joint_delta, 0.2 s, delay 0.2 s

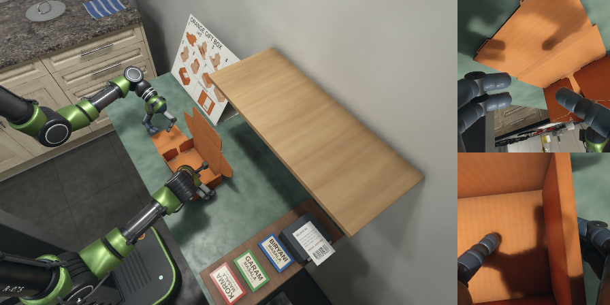R joints -14 -5 95 35 -62 85, 512 -76 22, 44 -5 -90, 0 -100 6, 80, tips 0 -49 145, 12 48 147, -12 48 147. L joints 21 7 80 62 -90 121, 482 210 52, -20 -53 -83, 70 -66 26, 43, tips 0 30 129, 12 -30 130, -12 -30 130. Torso joints 788. Base. Camera 349 -474 925, 30 44 -85, 83 -55 1

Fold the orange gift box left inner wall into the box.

R491504486480507510506t500495501i500500500m500500500 L489531476464416339503t500501500i500499500m500499500 B500500500
